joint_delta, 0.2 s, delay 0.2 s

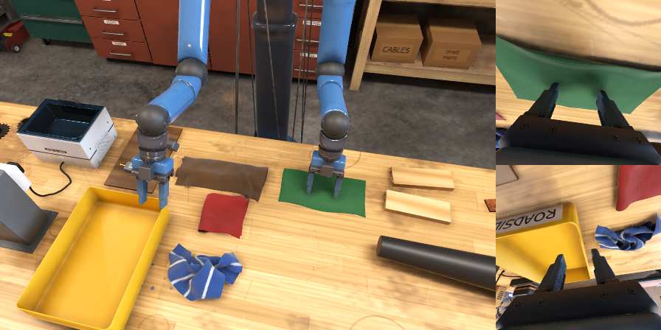R joints 0 32 82 -3 -84 5, 720 -232 1016, 50 -6 -87, 10 100 -1, 48. L joints 2 6 102 3 -88 -7, 545 224 898, 34 -3 -94, 9 100 0, 70. Torso joints 739. Camera 1181 131 1799, -61 -13 -78, -16 99 -4

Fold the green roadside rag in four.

R500501499500500500500 L500498498500504499488
